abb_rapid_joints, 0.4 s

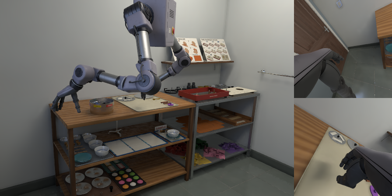R joints -38 32 92 -21 -46 98, 222 -546 99, 4 -5 -100, 48 -87 6, 26, tips 15 26 124, 22 67 125, 5 67 125, -11 40 66, -27 38 60. L joints -26 25 126 13 -62 16, 353 346 232, 0 0 -100, -100 0 0, 96, tips 15 12 123, 26 -105 124, 5 -106 125, -16 -106 122, -40 -102 103. Torso joints 695. Base. Camera -342 1361 593, 26 -93 -24, -96 -28 3
T_ROB_R: MoveAbsJ [-37.8,32.1,92.3,-21.3,-46.0,98.1], vmax, fine, tool0;
T_ROB_R: g_MoveTo 26.0;
T_ROB_R: Set_thumb [14.8,26.3,124.2];
T_ROB_R: Set_index [22.3,67.2,125.2];
T_ROB_R: Set_middle [5.0,67.4,125.1];
T_ROB_R: Set_ring [-11.3,39.9,65.7];
T_ROB_R: Set_little [-27.1,37.8,59.7];
T_ROB_L: MoveAbsJ [-25.6,24.7,126.1,12.7,-61.9,16.2], vmax, fine, tool0;
T_ROB_L: g_MoveTo 96.0;
T_ROB_L: Set_thumb [15.0,12.0,123.1];
T_ROB_L: Set_index [25.9,-105.4,124.4];
T_ROB_L: Set_middle [5.0,-106.2,125.3];
T_ROB_L: Set_ring [-16.1,-106.3,121.7];
T_ROB_L: Set_little [-39.7,-102.0,103.2];
Set_torso [695.3];
Set_base [0.0,0.0,0.0];

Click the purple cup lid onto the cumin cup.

T_ROB_R: MoveAbsJ [-42.7,38.1,86.4,-15.8,-48.6,116.2], vmax, fine, tool0;
T_ROB_R: Set_thumb [15.0,26.5,123.8];
T_ROB_R: Set_index [22.1,67.4,125.1];
T_ROB_R: Set_middle [5.0,67.0,125.1];
T_ROB_R: Set_ring [-11.4,39.8,65.7];
T_ROB_R: Set_little [-27.2,37.7,59.4];
T_ROB_L: MoveAbsJ [-25.6,24.6,126.1,12.5,-61.9,16.2], vmax, fine, tool0;
Set_base [0.0,-0.1,0.0];
